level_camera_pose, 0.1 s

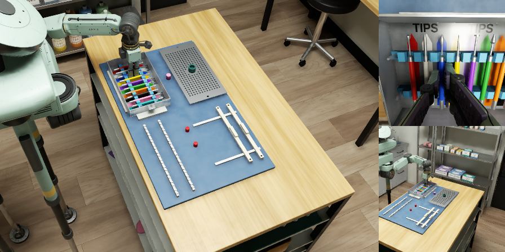R -160 1247 1236, 0 100 1, 42 1 -91, 6. Base. Camera 1289, 5 79 61, 100 -6 0
R460812559500600501542501409006 B500500500

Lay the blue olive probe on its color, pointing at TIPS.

R460812559500600501542501409017
